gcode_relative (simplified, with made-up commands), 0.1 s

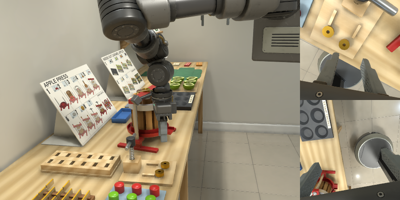R 420 -359 442, 0 0 -100, -92 -40 0, 110. L 374 303 122, 1 0 -100, 59 -81 0, 41. Base. Camera -46 1069 511, 49 -82 -29, -86 -50 -5

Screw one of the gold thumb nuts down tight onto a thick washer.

T2 G91 G1 X-1.0 Y1.6 Z-14.3 A-0.1 B-0.2 C0.2 S40.7
